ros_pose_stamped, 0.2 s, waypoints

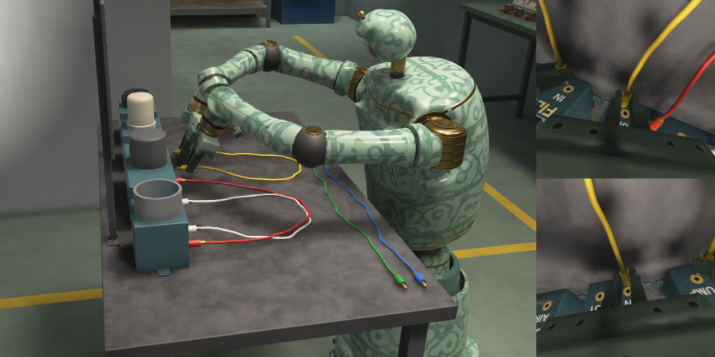R 677 -193 48, 40 0 -92, 0 100 -1, 14. L 675 -72 50, 40 -23 -89, 0 97 -24, 14. Base. Camera 873 1540 754, -23 -88 -41, -97 24 3
right_pose: {position: {x: 0.6767, y: -0.1935, z: 0.0476}, orientation: {x: -0.003, y: 0.979, z: -0.003, w: 0.205}}
right_gripper: {position: 0.0145}
left_pose: {position: {x: 0.6751, y: -0.0719, z: 0.0496}, orientation: {x: -0.024, y: 0.971, z: -0.121, w: 0.206}}
left_gripper: {position: 0.0144}
base: {forward: 0.0000, left: 0.0000, turn_left: 0.000}

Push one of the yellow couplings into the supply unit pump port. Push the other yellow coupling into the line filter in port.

right_pose: {position: {x: 0.6879, y: -0.1987, z: 0.0477}, orientation: {x: -0.003, y: 0.979, z: -0.003, w: 0.205}}
right_gripper: {position: 0.0003}
left_pose: {position: {x: 0.6871, y: -0.0635, z: 0.0468}, orientation: {x: -0.024, y: 0.971, z: -0.122, w: 0.205}}
left_gripper: {position: 0.0000}
